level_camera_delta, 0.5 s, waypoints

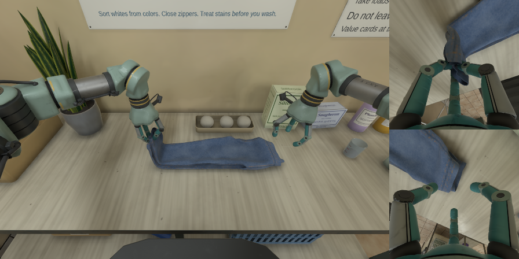R 348 462 478, -14 99 0, 99 14 -3, 71, tips 0 -44 146, 38 22 147, -38 22 147. L -164 459 462, 3 100 0, 100 -3 4, 5, tips 0 14 145, 9 -5 146, -7 -2 147. Base. Head 0 42. Camera 1447, 0 67 74, 100 0 0

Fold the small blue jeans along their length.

R500499500500500500501t500500500i500500500m500500500 L548486500500504500529t500474483i465520467m536519465 B500500500
